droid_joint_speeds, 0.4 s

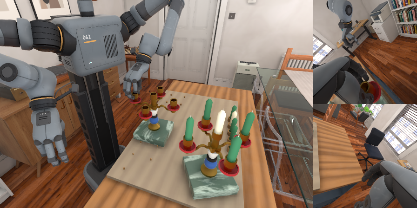R joints 108 122 -123 133 -125 56 -108, 417 -367 180, 0 1 -100, 88 -47 -1, 49, tips 16 14 123, 27 80 125, 6 80 124, -13 40 67. L joints 124 60 -130 128 -42 12 142, 361 -24 218, 1 0 -100, -16 99 0, 30, tips 17 -23 124, 26 -70 124, 6 -69 125, -13 -40 66. Torso joints 743. Base. Camera 869 -441 567, -57 63 -53, 75 67 -1

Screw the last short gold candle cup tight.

[0.00, 0.00, 0.00, -0.01, 0.00, -0.01, 0.00, 0.48, 0.000, 0.000, 0.000, 0.000, 0.000, 0.000, 0.000, 0.000, 0.000, 0.000, 0.000, 0.000, -0.64, 0.09, 0.61, -0.29, 0.09, 0.72, -0.95, 0.77, 0.002, -0.012, -0.003, -0.001, 0.001, 0.002, 0.000, 0.006, -0.002, 0.000, 0.000, 0.000, 0.000, 0.000, 0.000, 0.000]
